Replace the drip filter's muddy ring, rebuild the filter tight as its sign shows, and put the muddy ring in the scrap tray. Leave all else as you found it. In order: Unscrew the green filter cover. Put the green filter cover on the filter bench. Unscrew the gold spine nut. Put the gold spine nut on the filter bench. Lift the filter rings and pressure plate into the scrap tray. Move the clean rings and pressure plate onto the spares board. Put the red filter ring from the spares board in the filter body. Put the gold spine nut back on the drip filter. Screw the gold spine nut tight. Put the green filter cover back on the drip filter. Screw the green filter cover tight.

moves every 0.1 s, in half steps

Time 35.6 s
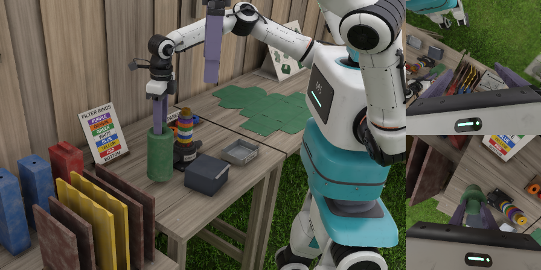C529 R473660525500600500530500596041e533576567 L505570430500600500500500400128e568538410

R500556502500544500500
R500538500500522500500
R502526498500508500500
R500510498
R500502500
hold
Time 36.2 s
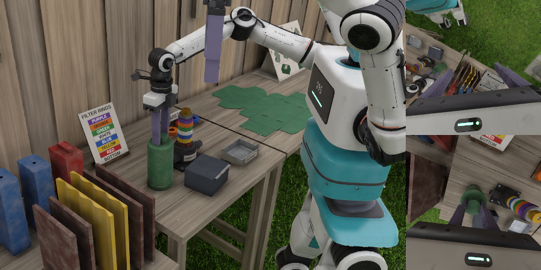C529 R473667525500600500544500590041e532580567 L505570430500600500500500400128e568538411

hold
R500500500
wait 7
R500500500500500500513
hold
hold
hold
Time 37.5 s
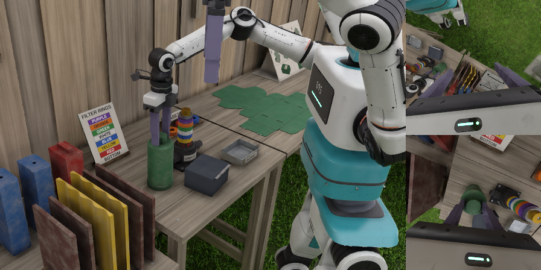C529 R473667525500600500544500590054e532580567 L505570430500600500500500400128e568538411

hold
hold
R500488500500504500500
R500472500500508500500
R500444502500516500500
R503424506500526500500
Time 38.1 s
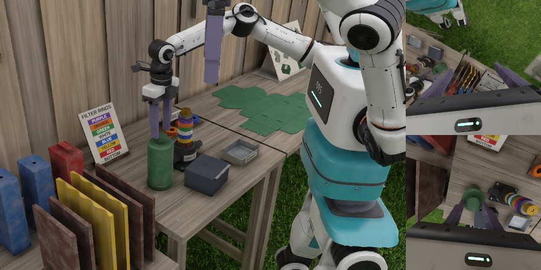C529 R473659525500600500552500586054e533577567 L505570430500600500500500400128e568538411

R511428522500540500500
R521446539500554498500
R532470565500572498500e532478561
R541486582500584500500e539490584
R544494591500590500500e544496589
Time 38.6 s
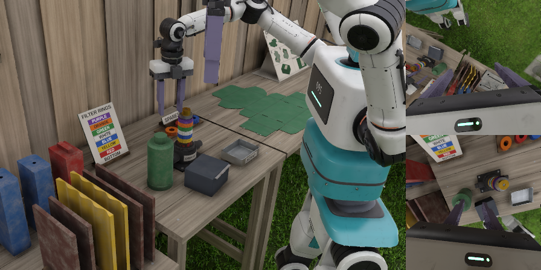C529 R481648541500600500592501539054e541569580 L505570430500600500500500400128e568538411

R544494591500592500500e545504583
R544494589500592498500e548512579
R541498582500588498500e547518571
R531514567500572498500
R522532545500554498500
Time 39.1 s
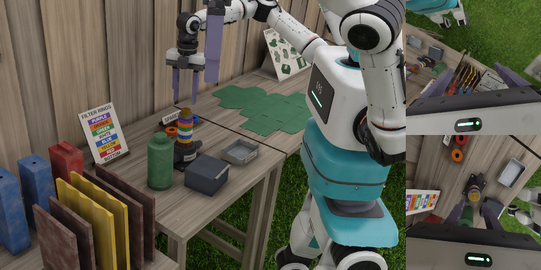C529 R491649562500600499593500464054e553572600 L505570430500600500500500400128e568538410

R513544524502538498500
R505548511502524498500
R502542502500516500500
R500532500500514500500
R500518500500508500500
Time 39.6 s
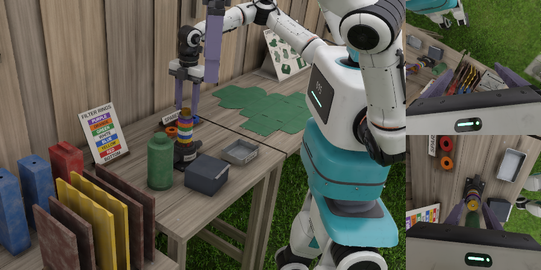C529 R492660564501600500584500446054e554576603 L505570430500600500500500400128e568538411

R500508500500502500460
R500502500500498500460
R500500500500496500460
hold
R500500498500498500468
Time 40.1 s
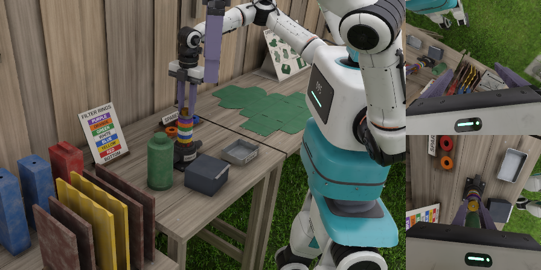C529 R492660564500600500585500447032e554576603 L505570430500600500500500400128e568538411

hold
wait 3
R500500498500472500500
R500500498500442500500
R502500498500412500500e500524512
R502500500500392500500
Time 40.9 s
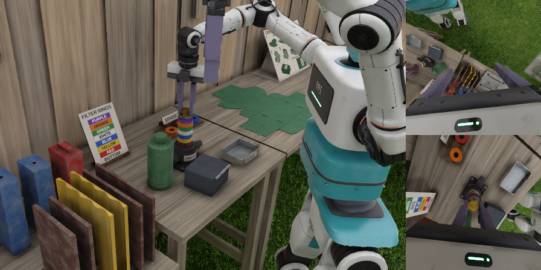C529 R492660564500600500599500483030e553579604 L505570430500600500500500400128e568538411

R502500500500384500500
R502500500500382500500
R502500500500380500500
R500500500500380500500
R500500500500382500500e500506502
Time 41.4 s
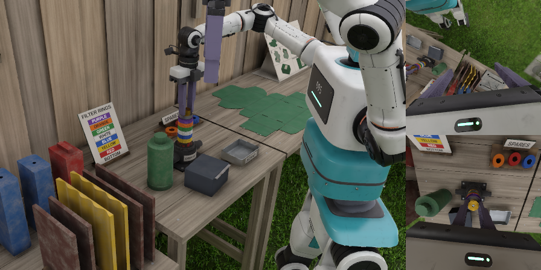C529 R492660564500600500559500581030e553583606 L505570430500600500500500400128e568538411

R500500500500382500500
R500500500500380500500
R500498500500380500500
R500498498500382500500e498504500
R500498498500382500500
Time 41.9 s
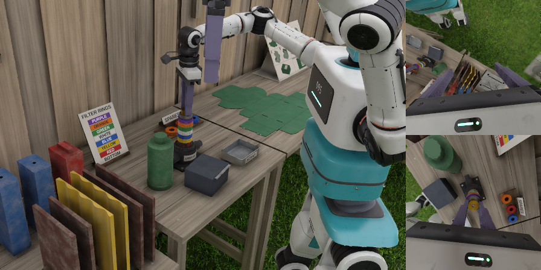C529 R492660564500600500454500589030e553585607 L505570430500600500500500400128e568538411

R500498498500382500500
R500498498502382500500
R500498498502380500500e498504500
R500498498500380500500
R501498496500382500500
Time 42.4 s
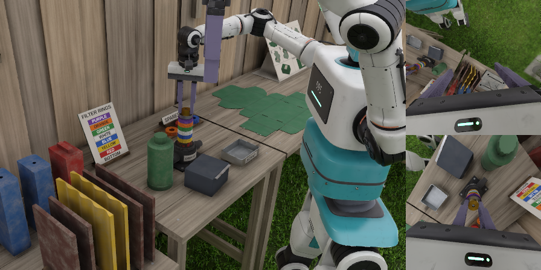C529 R492660564500600500400500499030e553588607 L505570430500600500500500400128e568538410

R501498496500382500500e500504500
R503498496500380500500
R503498496500380500500
R503498496500380500500
R502498498500384500500e500500500
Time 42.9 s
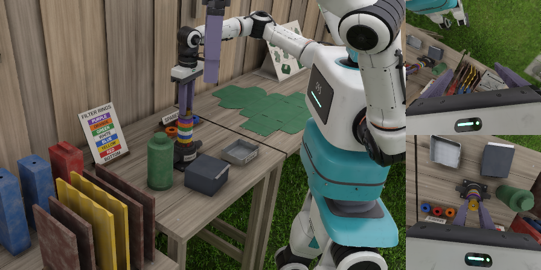C529 R491660564500600500457500410030e553590607 L505570430500600500500500400128e568538411

R502498498500404500500
R502498498500428500500
R502500498500460500500
hold
R502500498500498500500
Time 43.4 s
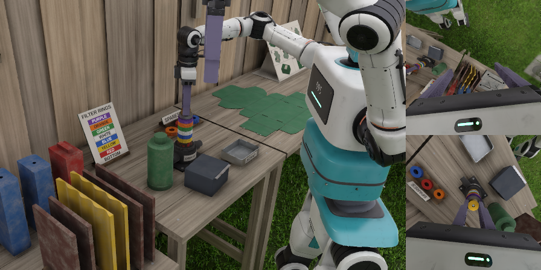C529 R491660564500600500511500401030e553590607 L505570430500600500500500400128e568538411

hold
R504500499500500500511
R504500499500502500500
R502500498500508500500
R502500498500530500500
R502500498500556500500
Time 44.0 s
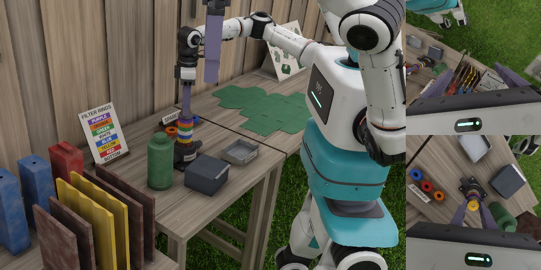C529 R492660564500600500502500400041e553590607 L505570430500600500500500400128e568538411

R502500500500584500500
R500500502500606500500e502492500
R500500500500616500500
R500498498500618500500
R500500500500618500500e502488498
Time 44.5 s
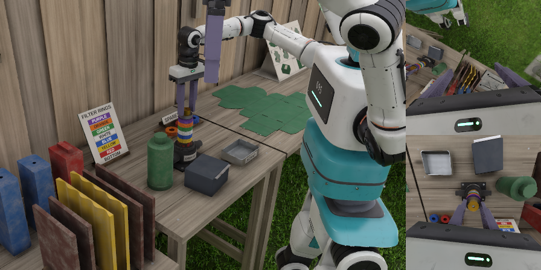C529 R492660564501600500420501441041e553589607 L505570430500600500500500400128e568538410

R500500502500620500500
R500500500500620500500
R500500500500618502500
R500500500500618502500e504490501
R500500500500618500500
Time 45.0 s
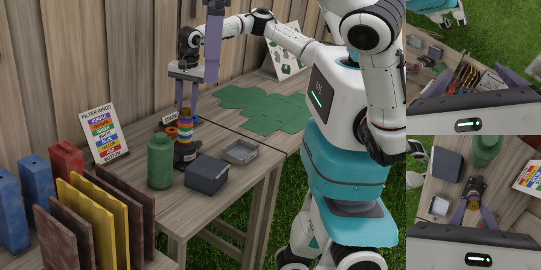C529 R492660564500600500411500546041e553587607 L505570430500600500500500400128e568538411

R500500498500618500500
R500500500500618500500
R500500502500618500500e502488498
R500500502500620500500
R500500500500620500500
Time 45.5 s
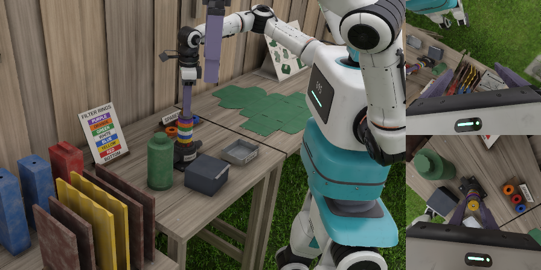C529 R492660564500600500502500600041e553584606 L505570430500600500500500400128e568538410

R500500498500618500500
R500500500500618500500e503486496
R500500500500618500500
R500498500500618500500
R500500500500618500500
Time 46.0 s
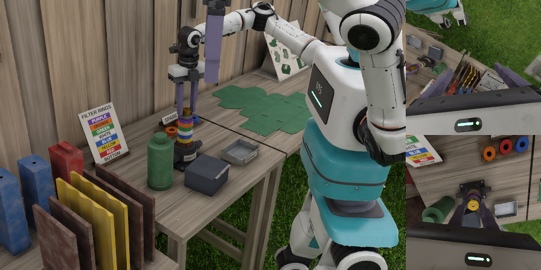C529 R492660564500600500590500543041e553582605 L505570430500600500500500400128e568538411

R500500500500618500500e499486494
R500500500500616500460
R500500500500598500500
R500500500500568500500
R500500500500512500500
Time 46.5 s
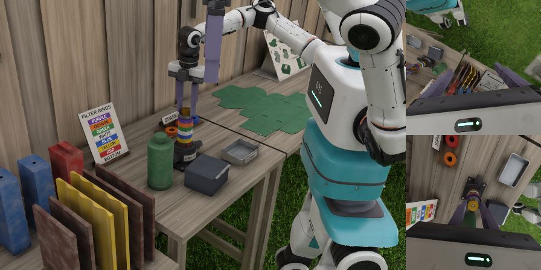C529 R492660564500600500588500453036e554579604 L505570430500600500500500400128e568538410

R500500500500458500500
R502500498500416500500
R502500498500392500500e498508502
R502500498500382500500
R502500498500380500500
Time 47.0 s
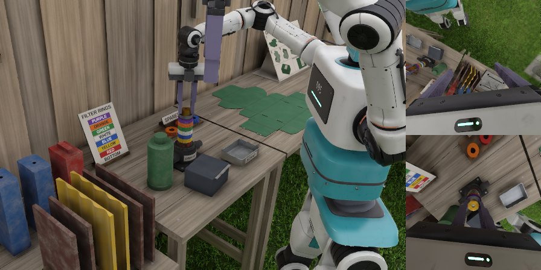C529 R492660564500600500597500526031e554581605 L505570430500600500500500400128e568538410

R502500498500380500500
R502500498502380500500e498504500
R502500498502382500500
R502500498500382498500
R502500498500380498500
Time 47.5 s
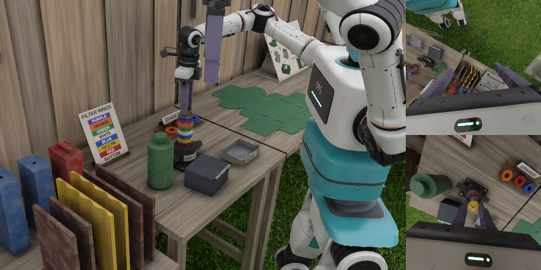C529 R492660564500600500520500598031e553584606 L505570430500600500500500400128e568538410

R502500498500380500500
R502500498500380500500e498504500
R502500498500380500500
R502500498500380500500
R502500498500380500500
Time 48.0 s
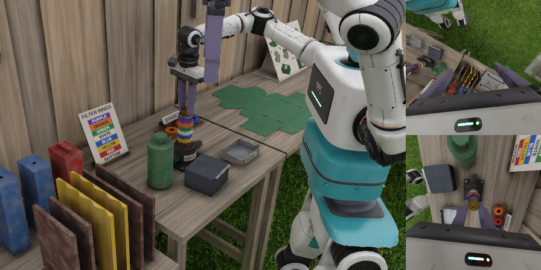C529 R492660564500600500421500561031e553586607 L505570430500600500500500400128e568538411

R502500498500380500500e498504500
R502500498502382500500
R502500498502382500500
R502500498500380500500
R502500498500380500500
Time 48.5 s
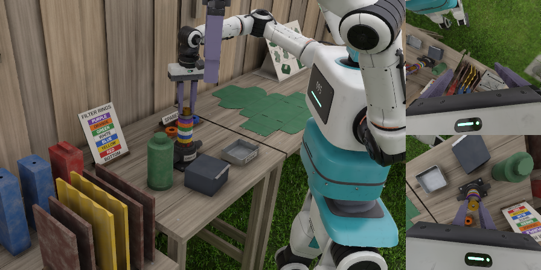C529 R492660564500600500410500456031e553589607 L505570430500600500500500400128e568538411

R502500498500380498500e500502500
R502500498500380498500
R502500498500384498500
R502500498500404498500
R502500498500428498500
